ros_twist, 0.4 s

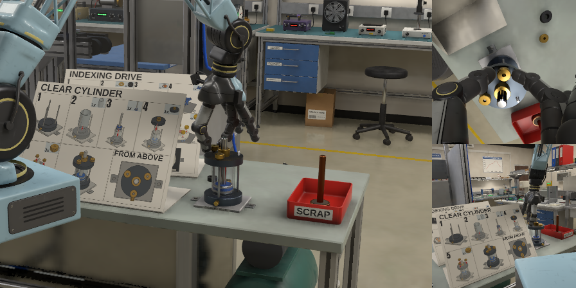R 703 36 151, 2 15 -99, 100 -7 1, 25, tips 0 -26 176, 30 115 165, 0 22 178, -30 114 166. Camera -582 -1121 602, 72 65 -26, 67 -74 2

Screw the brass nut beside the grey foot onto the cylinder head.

twist: {linear: {x: 0.034, y: 0.000, z: -0.001}, angular: {x: 0.13, y: 0.01, z: 0.35}}
gripper: {position: 0.025}
thumb: {thumb_x: 0.000, thumb_y: 0.000, thumb_z: 0.000}
index: {index_x: 0.000, index_y: 0.011, index_z: -0.011}
middle: {middle_x: 0.000, middle_y: 0.000, middle_z: 0.000}
ring: {ring_x: 0.000, ring_y: 0.012, ring_z: -0.012}
